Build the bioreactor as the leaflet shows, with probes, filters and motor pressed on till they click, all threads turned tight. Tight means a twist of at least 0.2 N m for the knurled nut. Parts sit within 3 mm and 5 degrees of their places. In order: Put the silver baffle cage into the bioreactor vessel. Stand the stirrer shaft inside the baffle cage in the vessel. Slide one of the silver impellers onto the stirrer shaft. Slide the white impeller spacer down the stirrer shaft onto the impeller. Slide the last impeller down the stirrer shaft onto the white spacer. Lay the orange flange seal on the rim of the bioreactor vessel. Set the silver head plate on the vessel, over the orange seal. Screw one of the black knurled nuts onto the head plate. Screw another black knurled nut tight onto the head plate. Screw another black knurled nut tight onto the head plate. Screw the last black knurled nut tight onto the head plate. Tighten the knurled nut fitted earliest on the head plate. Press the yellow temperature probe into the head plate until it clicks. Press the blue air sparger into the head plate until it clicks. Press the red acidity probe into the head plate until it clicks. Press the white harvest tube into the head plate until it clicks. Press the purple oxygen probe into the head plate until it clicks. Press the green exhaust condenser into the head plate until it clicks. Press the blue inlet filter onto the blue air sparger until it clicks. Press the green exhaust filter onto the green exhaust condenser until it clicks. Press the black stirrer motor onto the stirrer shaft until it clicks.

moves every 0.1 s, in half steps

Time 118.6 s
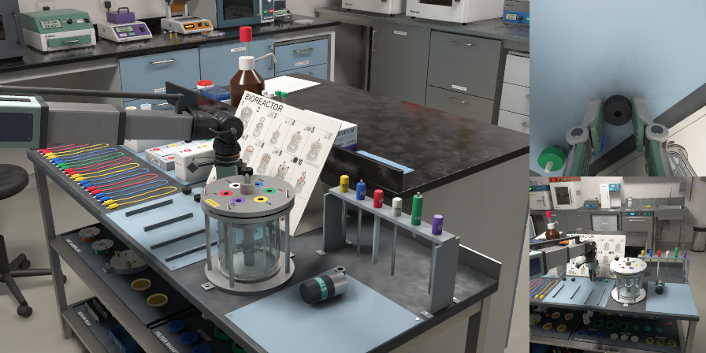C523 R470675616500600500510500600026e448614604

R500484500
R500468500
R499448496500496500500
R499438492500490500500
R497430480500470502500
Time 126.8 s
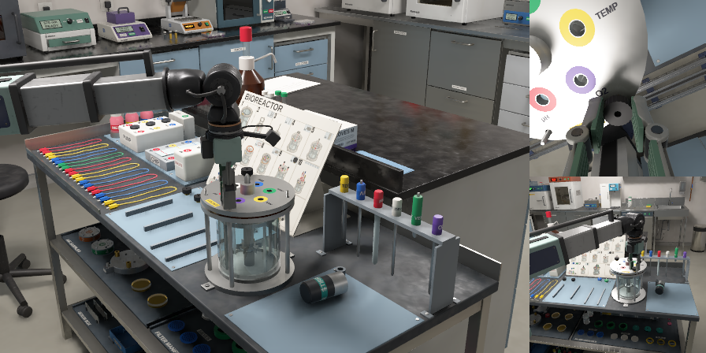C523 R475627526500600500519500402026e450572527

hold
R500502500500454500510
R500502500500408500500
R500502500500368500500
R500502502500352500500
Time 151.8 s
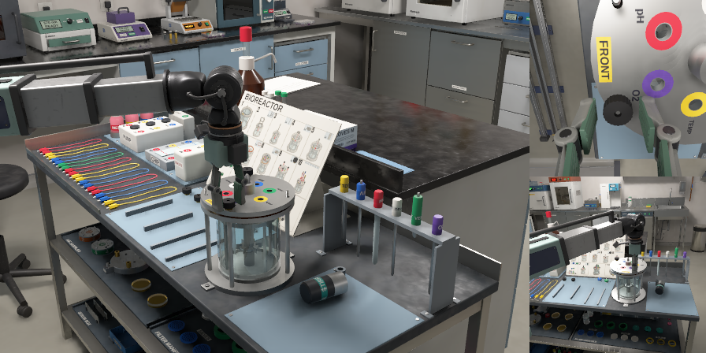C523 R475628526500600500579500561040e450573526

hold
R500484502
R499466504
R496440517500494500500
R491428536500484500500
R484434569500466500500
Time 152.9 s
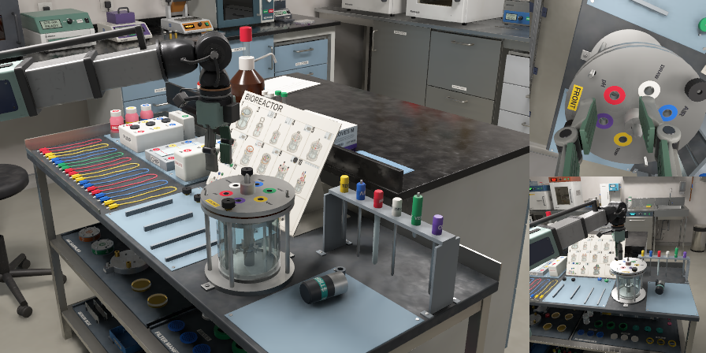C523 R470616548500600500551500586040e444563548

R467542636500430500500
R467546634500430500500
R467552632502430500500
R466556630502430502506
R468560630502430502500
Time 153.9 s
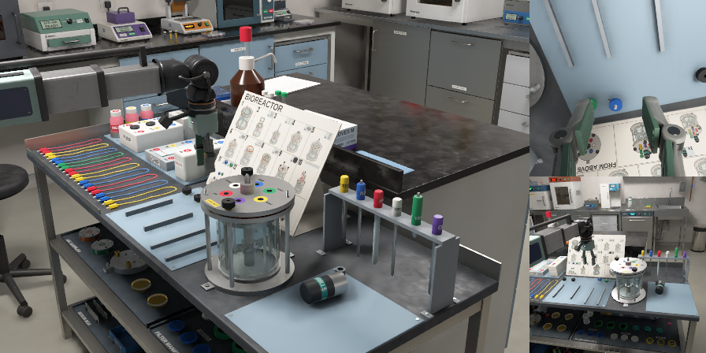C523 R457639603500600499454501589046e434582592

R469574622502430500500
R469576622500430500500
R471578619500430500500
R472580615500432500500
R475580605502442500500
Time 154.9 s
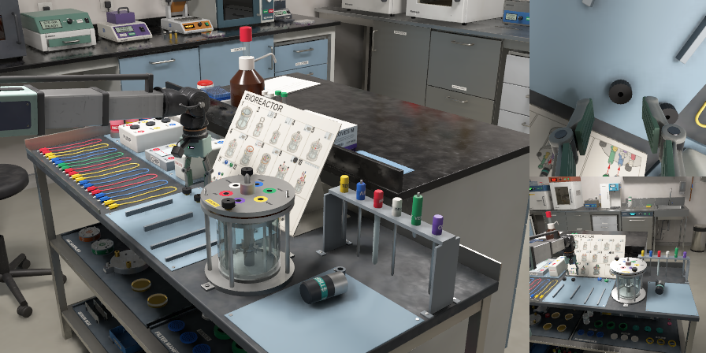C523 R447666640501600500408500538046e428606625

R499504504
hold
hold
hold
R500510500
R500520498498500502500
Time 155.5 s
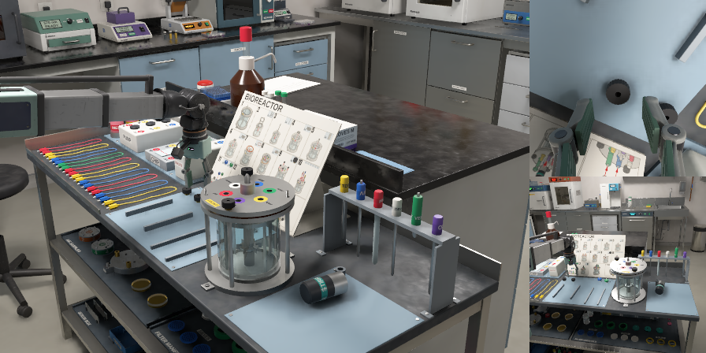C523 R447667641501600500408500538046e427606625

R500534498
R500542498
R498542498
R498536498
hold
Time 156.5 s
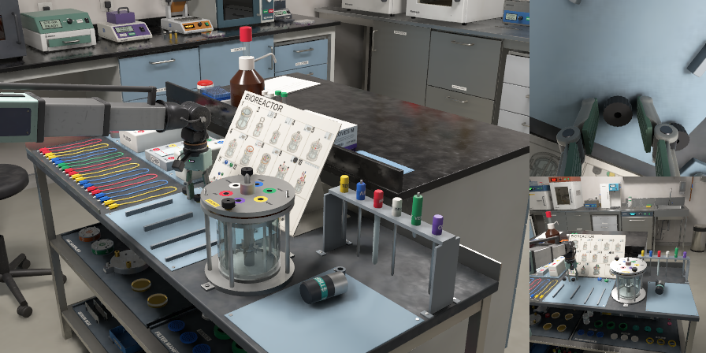C523 R447675640500600500408500538027e428614625

R500500500500500500463
hold
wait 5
R500484500
R500466500
R504448497500498500500
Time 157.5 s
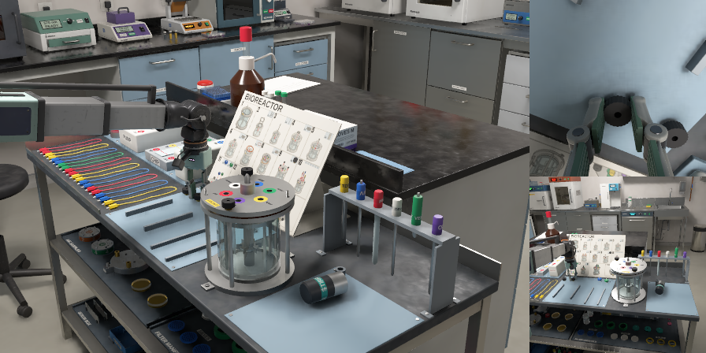C523 R447675640500600500408500538024e428612625

R505438491500494500500
R513432480500486500500
R519430467500476500500
R529426449500466500500
R539426434500456500500
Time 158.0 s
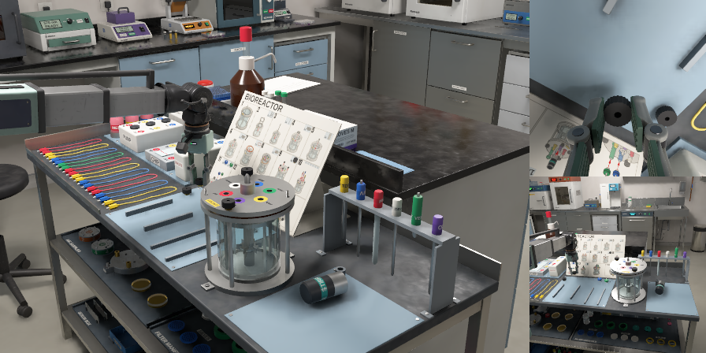C523 R450661636500600500404500528024e430601621

R545426423500452500500
R548428416500450500500
R552432412500450500500
R551434410500450500500
R553436409500448500500
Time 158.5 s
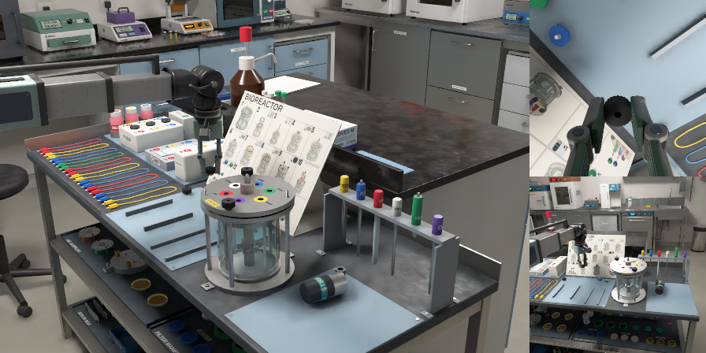C523 R459646620500600500400500495024e438589607

R553438409498448500500
R553438407498448500500
R555440405498450500500
R555440405500450500500
R555442405500450500500
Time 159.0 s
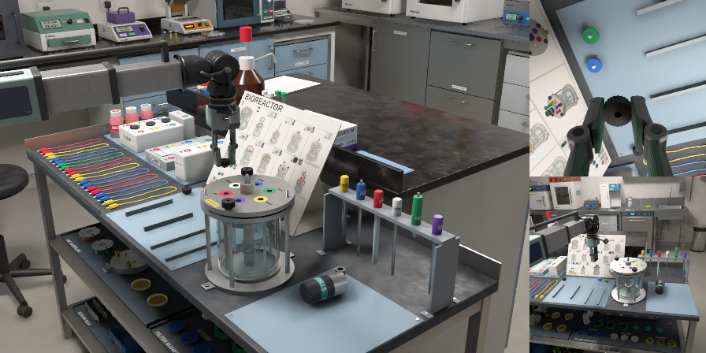C523 R470634601499600500408499460024e447578591

R555444405500448498500
R555444405500448498500
R555448405500448498500
R555450403500450500500
R556452401498450500500
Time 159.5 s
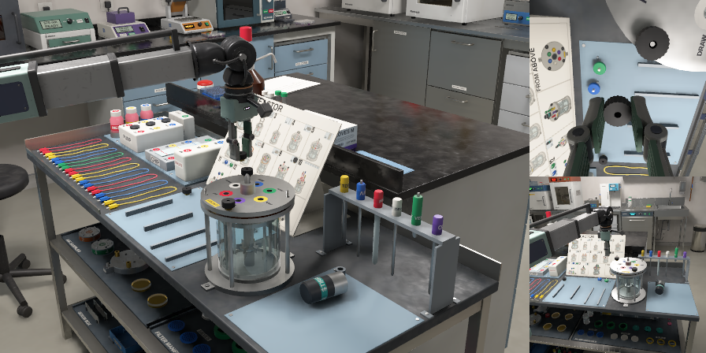C523 R481623582500600500428500431024e457568575

R558456399498450500500
R558458399498448500500
R558464399500448500500
R558472397500448500500
R558478397500450500500
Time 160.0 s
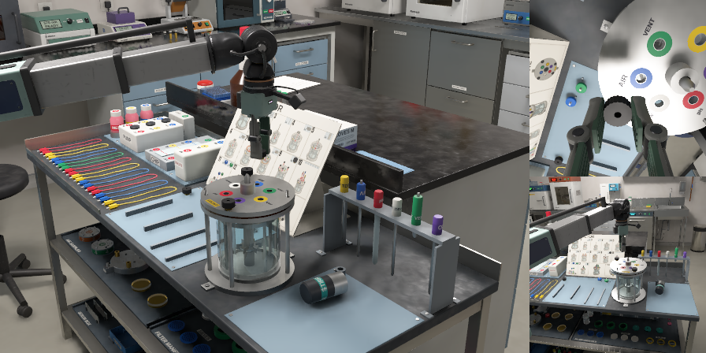C523 R492615562500600500456500410024e468561558

R555488403500454500500
R550496412500460500500
R543506423500468500500
R537514434500478498500
R529520447500486498500
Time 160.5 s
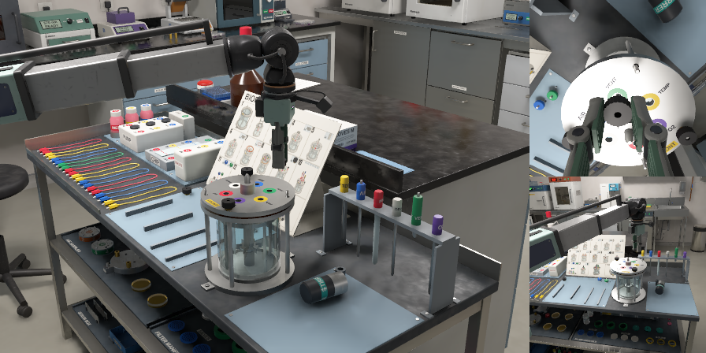C523 R502614545500600500481500402024e477561543

R522524458
hold
R506512487498500500500
hold
hold
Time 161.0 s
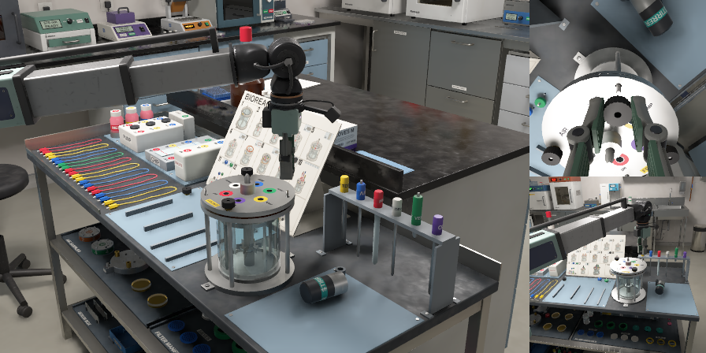C523 R505618539500600499484499401024e480563538

hold
R500510500
R500522500
R502530500502500500500
R502530498
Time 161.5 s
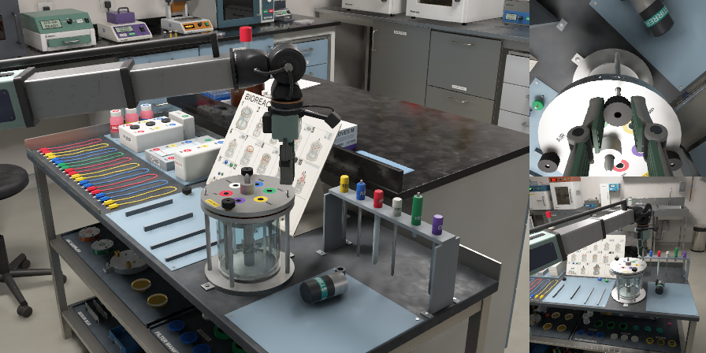C523 R505621539500600499484500401024e480566538

R502528498
R500526498
R500526500
R500524500
R500518500
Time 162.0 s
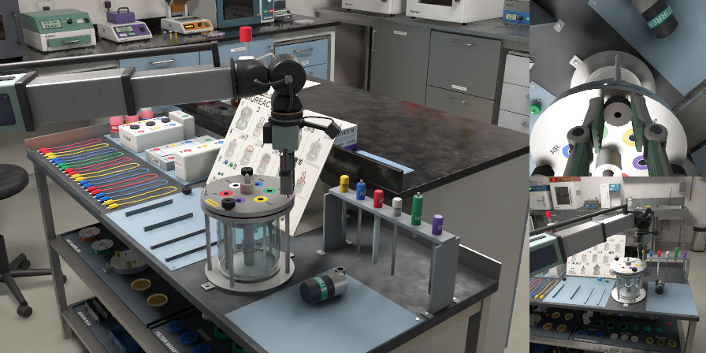C523 R505625539500600500484500401024e480570538

hold
hold
hold
hold
hold
R502500500500544500500
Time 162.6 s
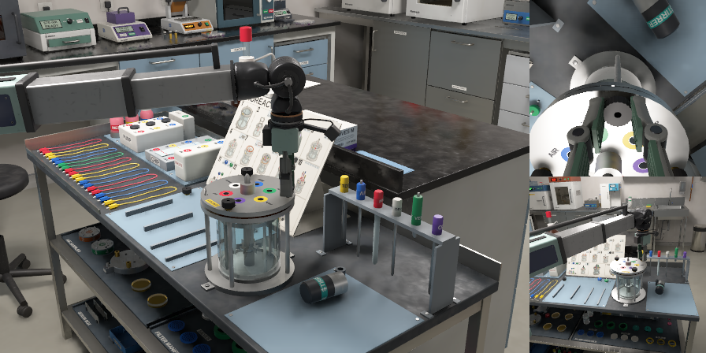C523 R505627539500600500483500401024e480572538

R502500500500586500500
R502500500500624500500
R502500500500638500500
R502500500500642500500
R502500500500644500500
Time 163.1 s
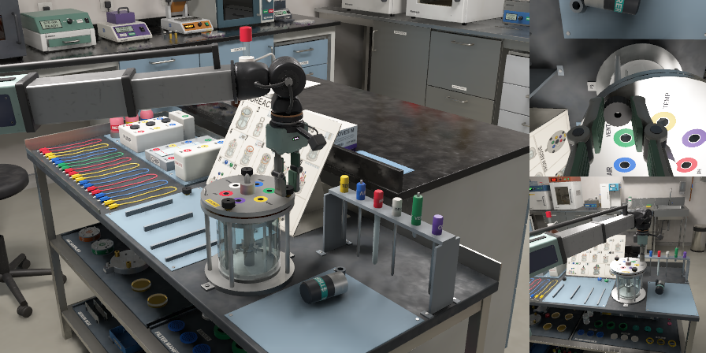C523 R505627539500600500416500445024e480572538

R502500500500644498500
R502500500500644498500
R502500500500644498500
R502500500502644498500
R502500500502644498500
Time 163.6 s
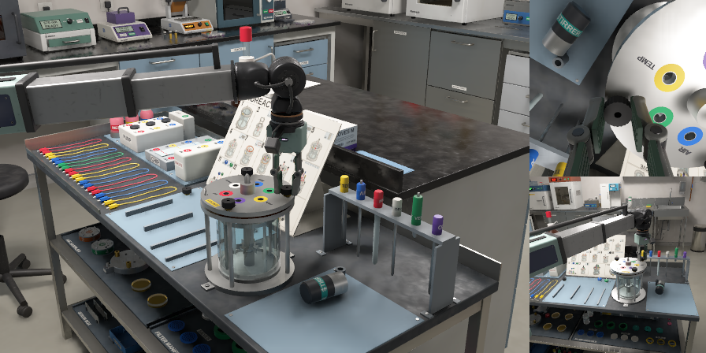C523 R505627539500600500408500539024e480572538

R502500500502644498500
R502500500500644498500
R502500500500644498500
R502500500500644498500
R502500500500644498500
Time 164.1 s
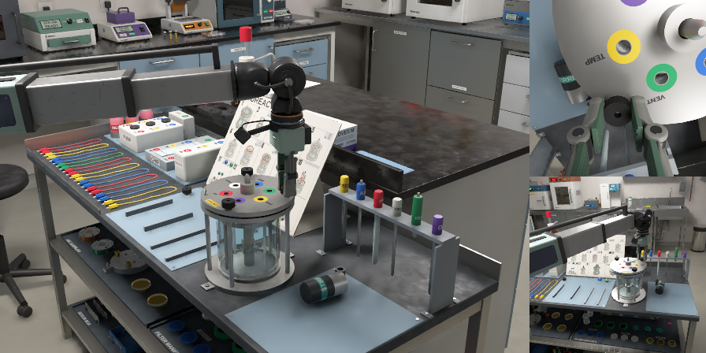C523 R505627539500600500480500598024e480572538

R504500499500644498500
R504500499500644498500
R504500499500644498500
R504500499500644498500
R504500499500644498500
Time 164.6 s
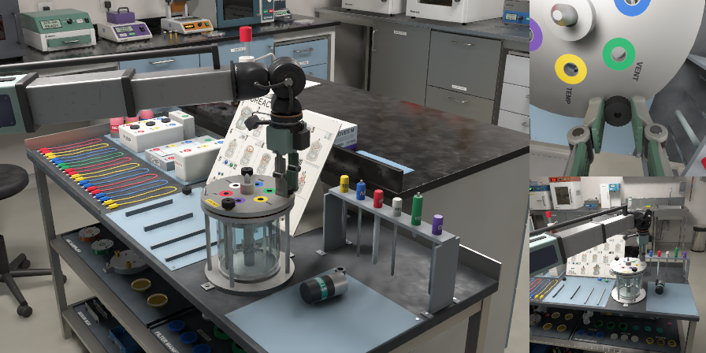C523 R505627539500600500563500578024e480572538

R502500500500644500500
R502500500500644500500
R502500500500644500500
R502500500500644500500
R502500500500644500500
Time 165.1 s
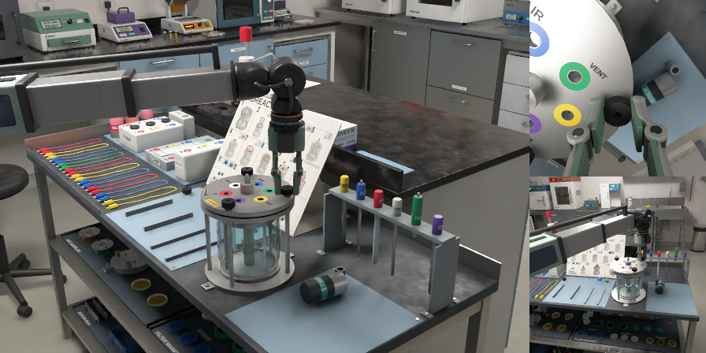C523 R505627539500600500600500491024e480572538

R502500500500644500500
R502500500500644500500
R502500500500644500500
R502500500500636500500
R502500500500600500500
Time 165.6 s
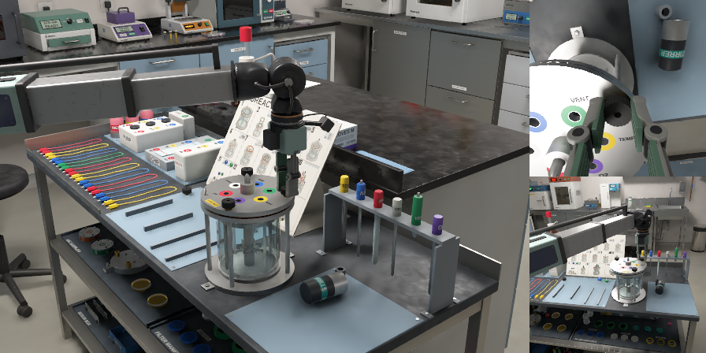C523 R505627539500600500541500409024e480572538

R502500500500558500500
hold
hold
hold
hold
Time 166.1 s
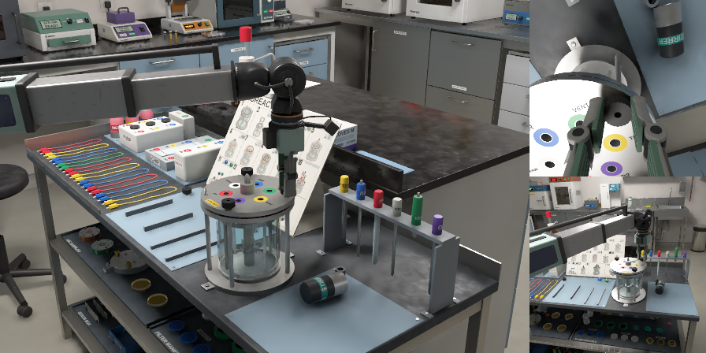C523 R505627539500600500525500403024e480572538

R502500500500454500512
R502500500500406500500
R502500500500366500500
R500500500500352500500
R498500500500348500500
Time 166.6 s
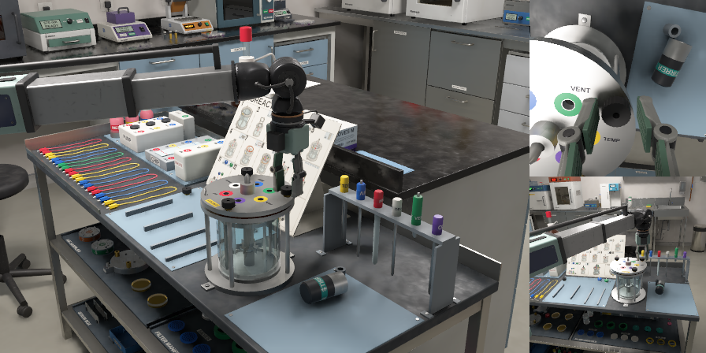C523 R505627539500600500574500433036e480572538

R500500500500348500500
R500500500500348500500
R500500500500348500500
R500500500500348500500
R500500500500346500500
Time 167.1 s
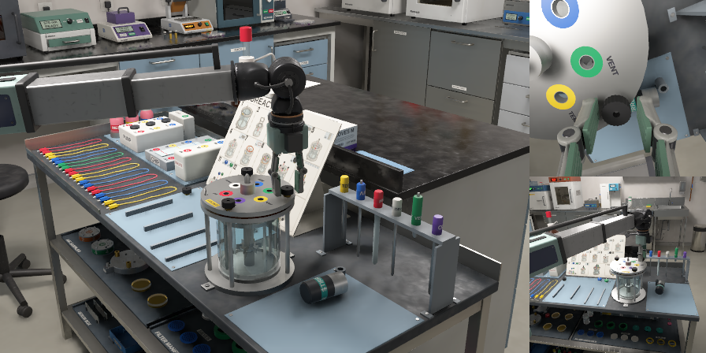C523 R505627539500600500595500530036e480572538

R500500500498346500500
R500500500498346500500
R500500500498348500500
R500500500500348500500
R500500500500348500500
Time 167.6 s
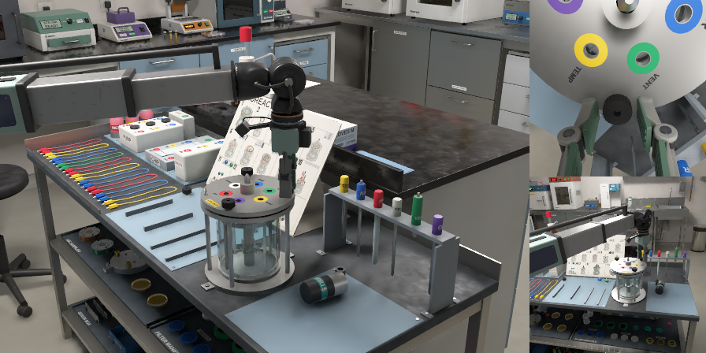C523 R505627539500600500522500598036e480572538

R500500500500346500500
R500500500500346500500
R500500500498346500500
R500500500498348500500
R500500500498348500500
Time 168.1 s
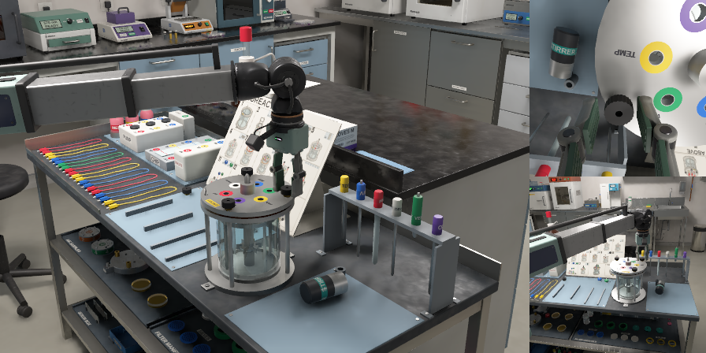C523 R505627539501600500420501560036e480572538

R500500500500348500500
R500500500500346500500
R500500500500346500500
R500500500500346500500
R500500500498348500500
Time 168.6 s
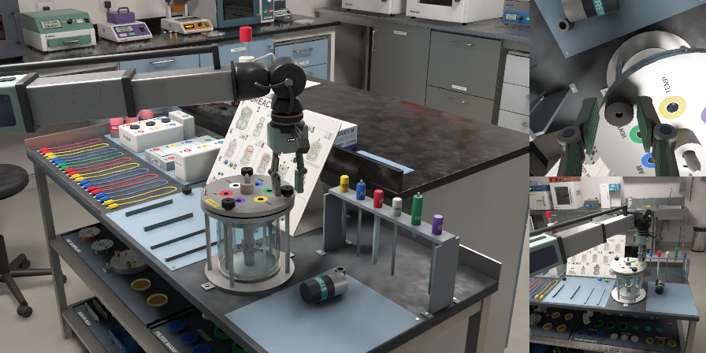C523 R505627539500600500408500460036e480572538

R500500500498348500500
R500500500498348500500
R500500500500362500464
R500500500500440500500
R500500500500530500500
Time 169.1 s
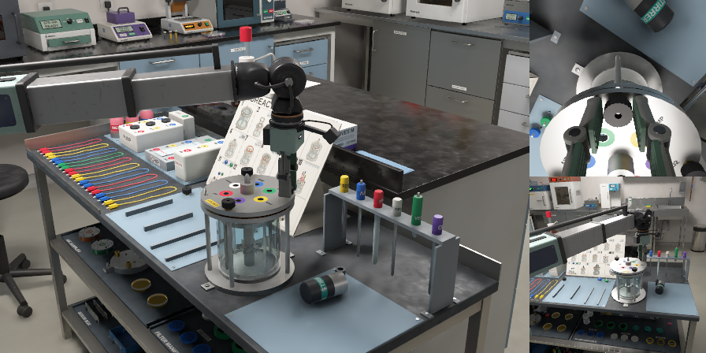C523 R505627539500600500466500406025e480572538

R500500500500604500500
R500500500500638500500
R500500500502648500500
R500500502502652500500
R500500502502652500500
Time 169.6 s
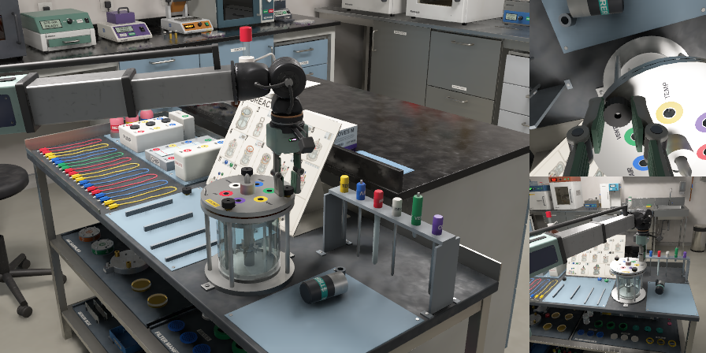C523 R505627539500600500405500470025e480572538

R500500502502654500500
R502500502500654498500
R502500502500654498500
R502500502500652498500
R504500501502652498500
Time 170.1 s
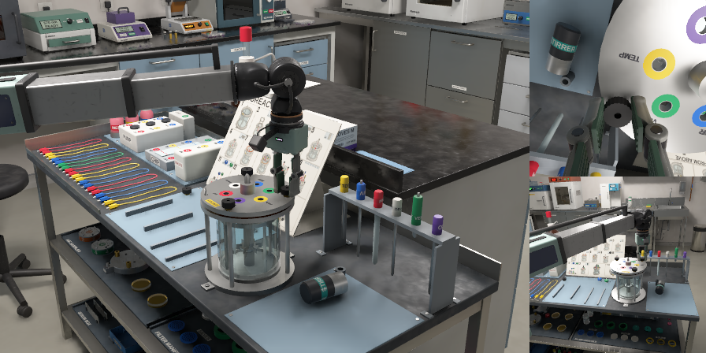C523 R505627539500600499426500567025e480572538

R504500501502652498500
R504500501502654498500
R504500501500654498500
R504500501500654498500
R504500499500654498500
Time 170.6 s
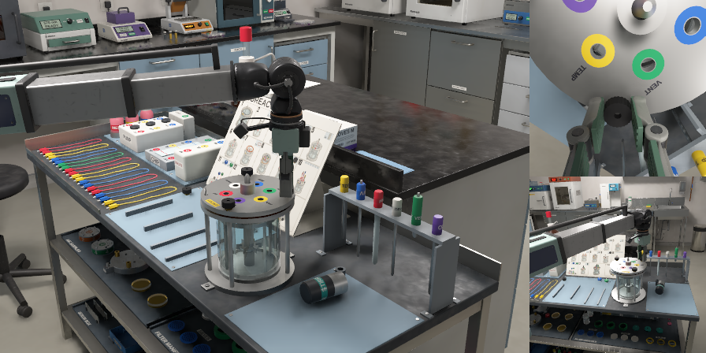C523 R504627539500600500521500598025e480572538

R504500499500654498500
R504500499500652498500
R504500499500652498500
R504500499500652498500
R504500499500654498500
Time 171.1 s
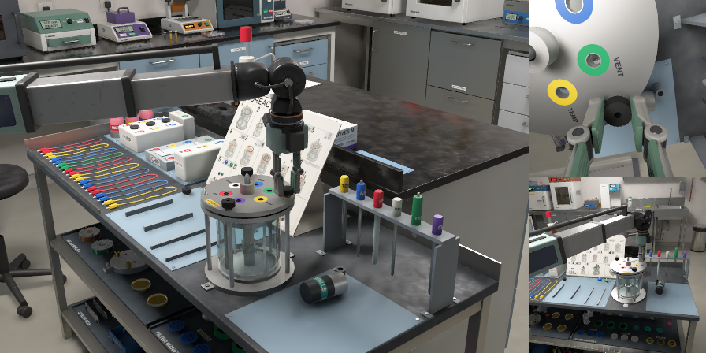C523 R505627539500600500591500540024e480572538

R502500498500654498500
R502500498500654498500
R502500498500654498500
R502500498500654498500
R502500498500654498500
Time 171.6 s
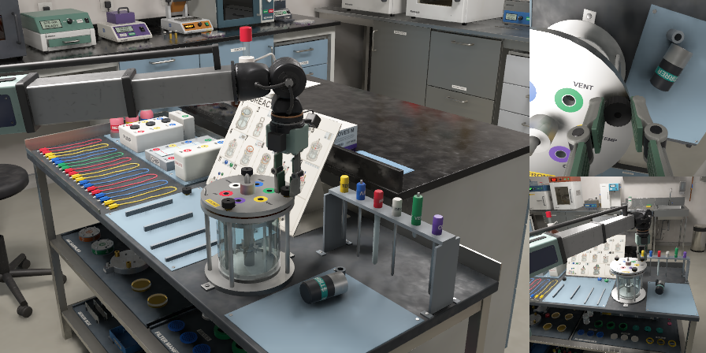C523 R505627539500600500574500433024e480572538

R502500500500646498500
R502500500500606498500
R502500500500560498500
R502500500500524498500
hold
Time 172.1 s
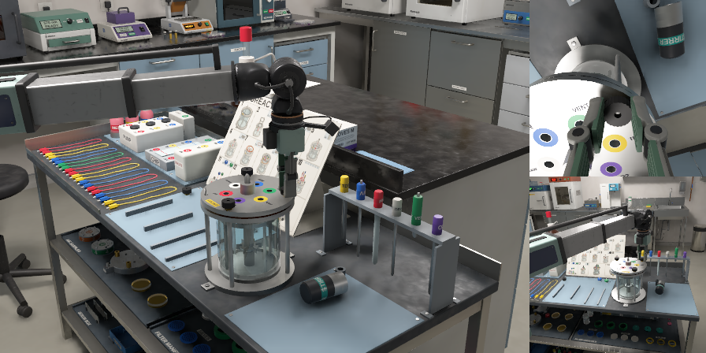C523 R505627539500600500525500403024e480572538

hold
hold
R502500500500452498512
R502500500500406498500
R502500500500366498500
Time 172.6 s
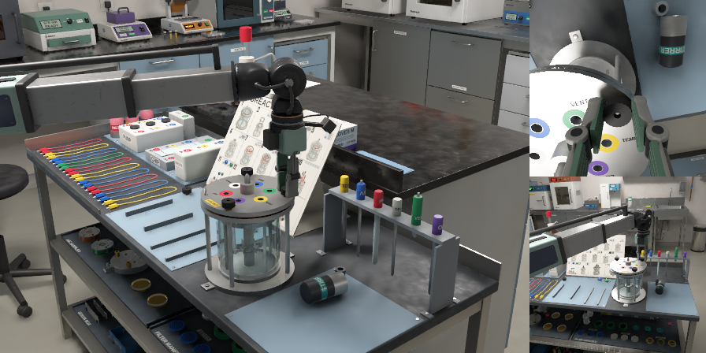C523 R505627539500600500550500413034e480572538

R500500500500352500500
R498500500498348500500
R498500500498348500500
R500500500500348500500
R500500500500346500500
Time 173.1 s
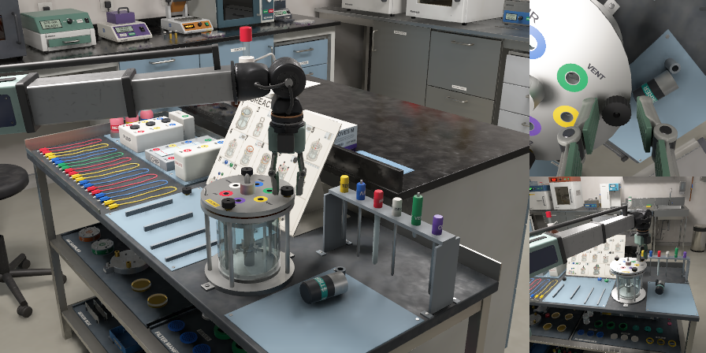C523 R505627539500600500600500499036e480572538

R500500500500346500500
R500500500500346500500
R500500500500348500500
R500500500500348500500
R500500500498348500500
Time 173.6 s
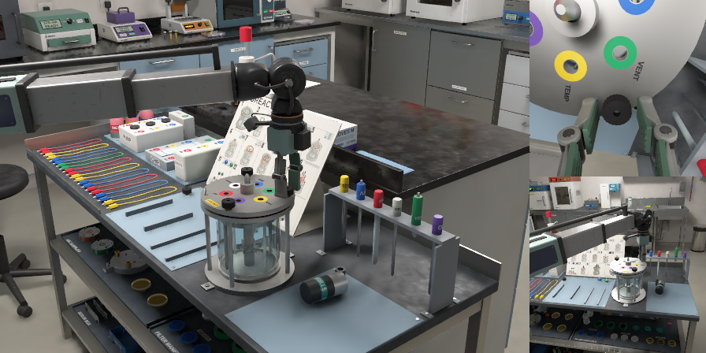C523 R505627539500600500551500586036e480572538

R500500500498346500500
R500500500498346500500
R500500500500346500500
R500500500500348500500
R500500500500348500500
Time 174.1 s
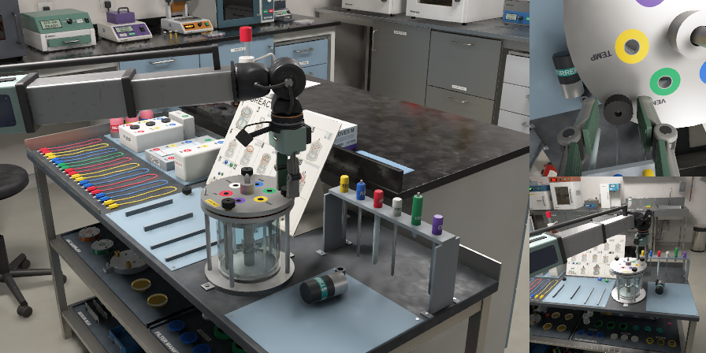C523 R505627539500600500451500587036e480572538

R500500500500348500500
R500500500498346500500
R500500500498346500500
R500500500498346500500
R500500500500348500500
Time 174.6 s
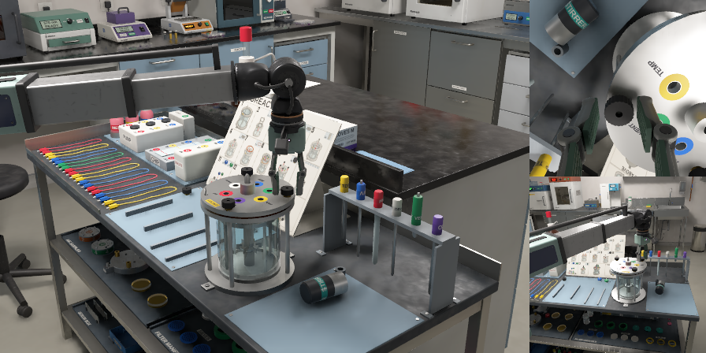C523 R505627539500600500401500511036e480572538

R500500500500348500500
R500500500500348500500
R500500500500346500500
R500500500500346500500
R500500500500362500464
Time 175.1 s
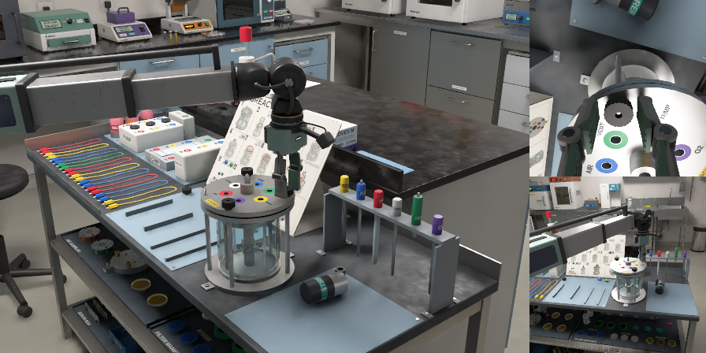C523 R505627539500600500441500420036e480572538

R500500500500440500500
R500500500500530500500
R500500500500604500500
R500500500500638500500
R500500500500650500500
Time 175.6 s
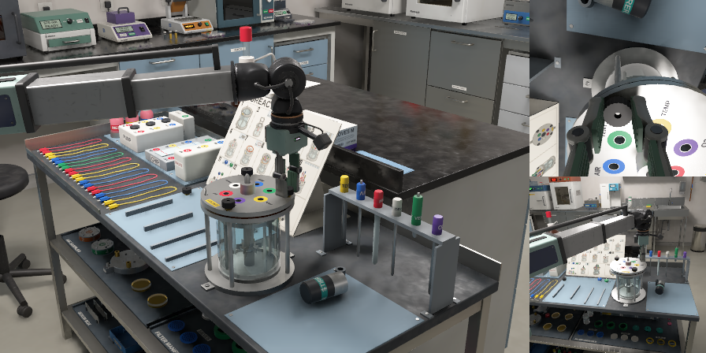C523 R505627539500600500432500426025e480572538

R500500502500652500500
R500500502500654500500
R502500502500654500500
R502500502500654500500
R502500502500652500500
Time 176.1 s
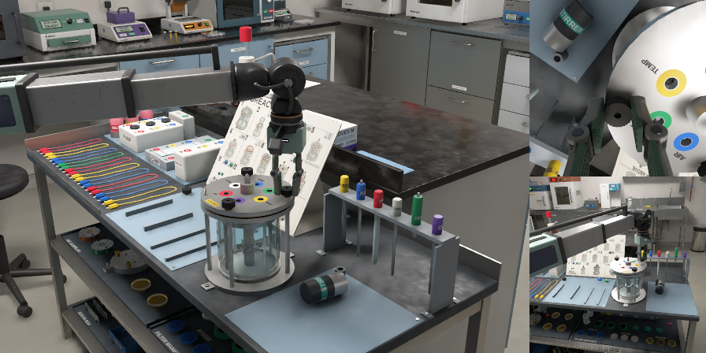C523 R505627539500600500405500532025e480572538

R502500502500652500500
R504500501500652500500
R504500501502654498500
R504500501502654498500
R504500501502654498500
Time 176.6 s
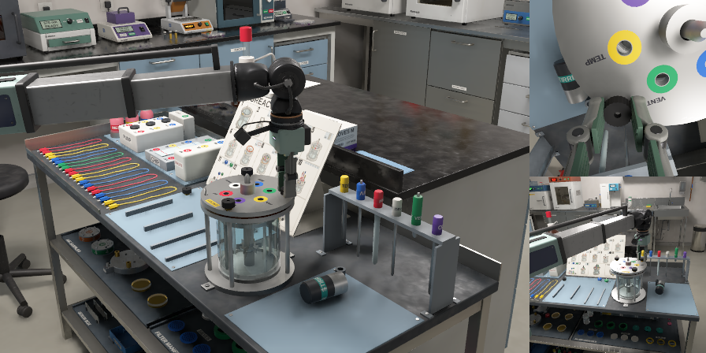C523 R505627539500600500470500595025e480572538

R504500499500652500500
R504500499500652500500
R504500499500654500500
R504500499500654498500
R504500499500654498500
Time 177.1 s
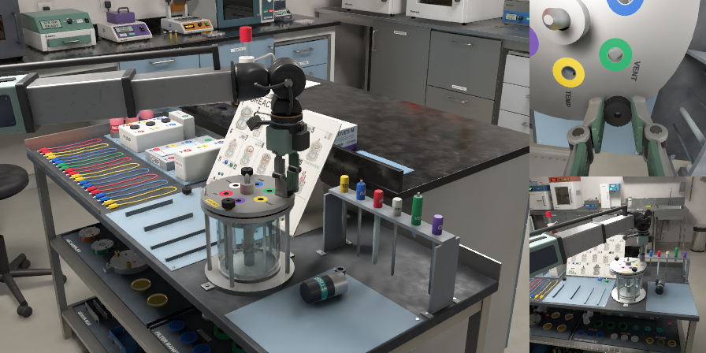C523 R505627539500600500575500566024e480572538

R504500499500652498500
R504500499500652498500
R502500500500654498500
R502500498500654498500
R502500498500654498500
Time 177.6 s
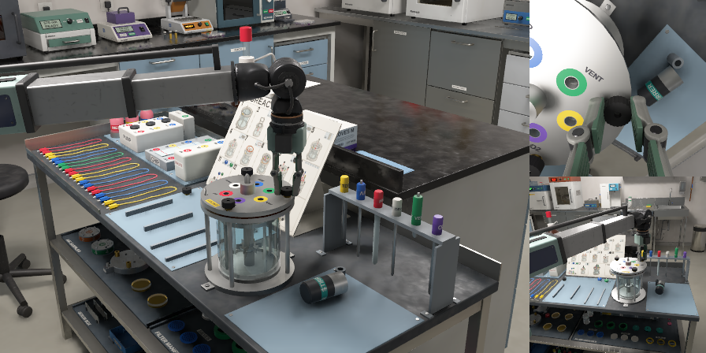C523 R505627539500600500595500469024e480572538

R502500498500654498500
R502500498500654498500
R502500500500646498500
R502500500500606498500
R502500500500560498500
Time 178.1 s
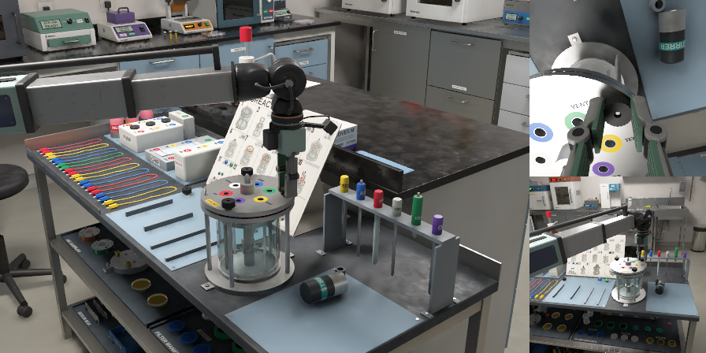C523 R505627539500600500531500405024e480572538

hold
hold
hold
hold
R502500500500454498512
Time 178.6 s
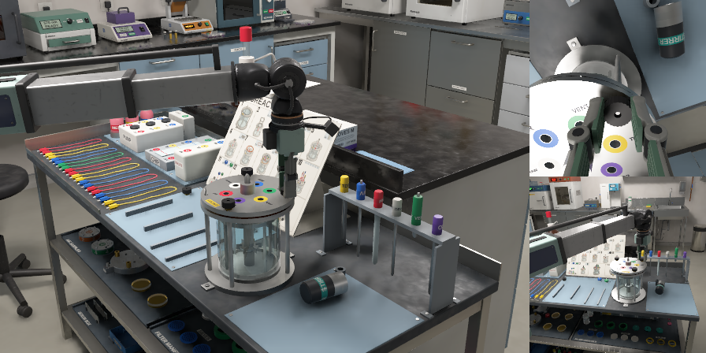C523 R505627539500600500526500403024e480572538

R502500500500406498500
R500500500500368500500
R498500500498352500500
R498500500498348500500
R500500500500348500500
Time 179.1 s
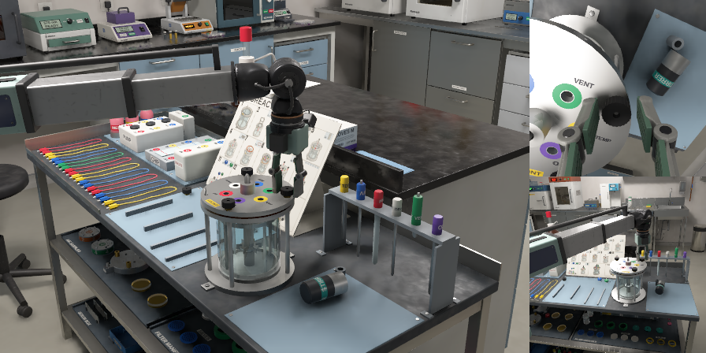C523 R505627539500600500591499459036e480572538

R500500500500348500500
R500500500500348500500
R500500500500346500500
R500500500500346500500
R500500500498346500500
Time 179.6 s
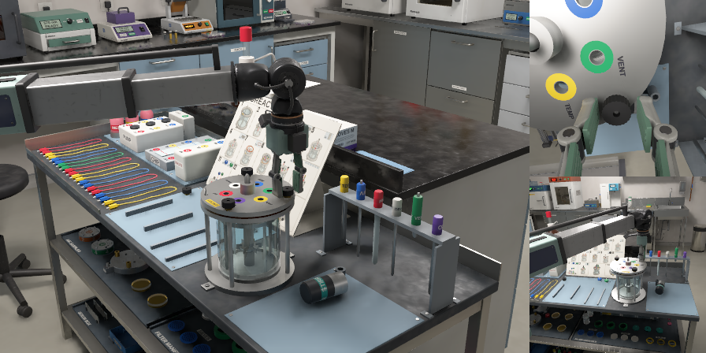C523 R505627539500600500581500558036e480572538

R500500500498348500500
R500500500498348500500
R500500500500348500500
R500500500500346500500
R500500500500346500500
